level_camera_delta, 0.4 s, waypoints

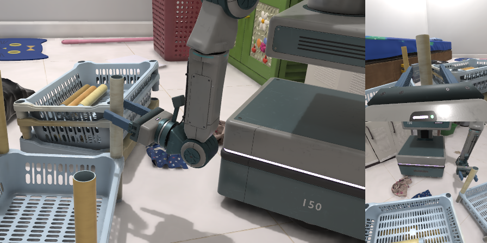R -127 410 963, -87 -18 45, 46 0 89, 70. Camera 672, 3 41 91, 100 -7 0

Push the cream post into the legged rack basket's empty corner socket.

R504497498500500499499
